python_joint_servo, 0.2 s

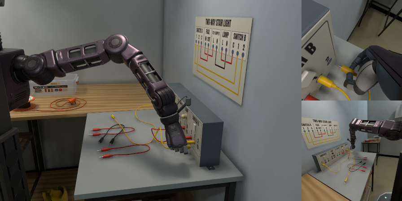R joints -38 114 -93 75 -115 -33 33, 7 -721 861, 47 -21 -86, -86 -30 -40, 2, tips 15 28 91, 16 47 93, 5 37 53, -9 35 47, -18 35 42. Torso joints 602. Base. Camera -782 -731 1309, 93 15 -32, 16 -99 0
arm.servo_j([-0.655, 1.986, -1.616, 1.315, -2.015, -0.572, 0.579])
arm.gripper.move(0.002)
arm.move_thumb(0.015, 0.028, 0.091)
arm.move_index(0.016, 0.047, 0.093)
arm.move_middle(0.005, 0.037, 0.053)
arm.move_ring(-0.009, 0.035, 0.047)
arm.move_little(-0.018, 0.035, 0.042)
torso.move(0.602)
base.move(0.000, 0.000, 0.000)

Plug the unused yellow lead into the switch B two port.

arm.servo_j([-0.675, 1.971, -1.604, 1.274, -2.035, -0.589, 0.608])
arm.gripper.move(0.000)
arm.move_thumb(0.017, 0.046, 0.080)
arm.move_index(0.019, 0.029, 0.080)
arm.move_ring(-0.008, 0.035, 0.047)
